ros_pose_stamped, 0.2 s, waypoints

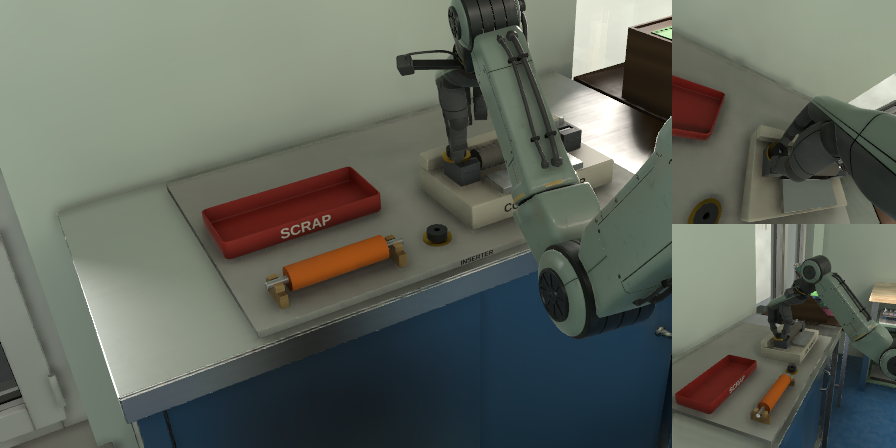R 702 -31 104, 1 0 -100, 96 -30 1, 10, tips 23 35 148, 21 76 150, 8 53 84, -13 48 74. Camera -280 421 644, 82 -22 -52, -31 -95 -9
pose: {position: {x: 0.7017, y: -0.0306, z: 0.1043}, orientation: {x: 0.805, y: 0.593, z: 0.001, w: 0.003}}
gripper: {position: 0.0101}
thumb: {thumb_x: 0.0228, thumb_y: 0.0353, thumb_z: 0.1484}
index: {index_x: 0.0207, index_y: 0.0762, index_z: 0.1498}
middle: {middle_x: 0.0084, middle_y: 0.0529, middle_z: 0.0841}
ring: {ring_x: -0.0132, ring_y: 0.0485, ring_z: 0.0743}

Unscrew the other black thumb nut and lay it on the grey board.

pose: {position: {x: 0.7019, y: -0.0297, z: 0.1052}, orientation: {x: 0.747, y: 0.665, z: 0.001, w: 0.003}}
gripper: {position: 0.0000}
thumb: {thumb_x: 0.0208, thumb_y: 0.0603, thumb_z: 0.1404}
index: {index_x: 0.0247, index_y: 0.0512, index_z: 0.1408}
middle: {middle_x: 0.0084, middle_y: 0.0529, middle_z: 0.0801}
ring: {ring_x: -0.0132, ring_y: 0.0485, ring_z: 0.0714}
